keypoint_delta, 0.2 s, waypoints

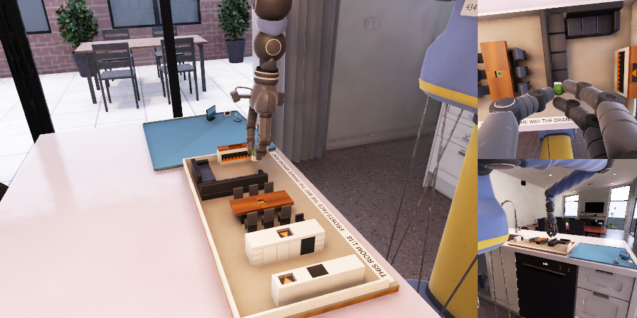R 38 386 826, -11 99 -5, -14 3 99, 4, tips 0 -16 176, 15 17 179, -15 3 177. Base. Camera 515, -1 45 89, 100 3 0

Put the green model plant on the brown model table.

R505502448497499501496499492t500504499i500494498m500500500 B500500500
